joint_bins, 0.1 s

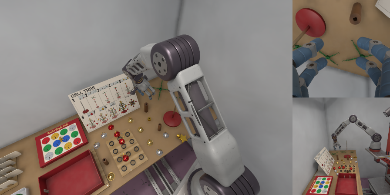R joints 15 45 91 -26 53 0, 769 -236 219, -18 -32 -93, 98 1 -20, 52, tips 18 -35 147, 18 33 147, -18 33 147, -18 -33 147. Torso joints 521. Base. Camera 360 223 939, 43 -46 -78, -73 -68 0

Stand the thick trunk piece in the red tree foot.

123 137 121 125 131 156 95 128 126 129 128 134 129 128 134 129 128 122 129 128 128 128 128
